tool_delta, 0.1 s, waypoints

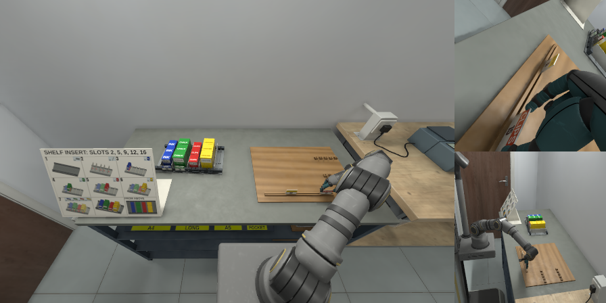R 455 633 371, 0 100 -2, -100 0 0, 30, tips 13 10 104, 13 67 105, 5 37 54. Base. Head 0 46. Camera 682, 0 72 70, 100 0 0

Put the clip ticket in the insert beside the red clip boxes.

R500500500500500500485t501513499i501488499m500500500 B500499500 E496499
